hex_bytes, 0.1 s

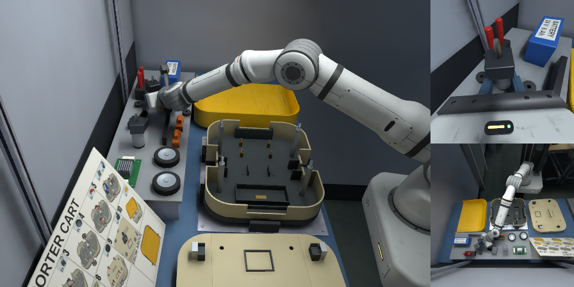R -179 654 1043, -46 50 73, 85 0 53, 35. Base. Camera 769, 4 63 78, 100 -6 0

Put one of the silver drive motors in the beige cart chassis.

8708057B78057FE80BFFF800800800
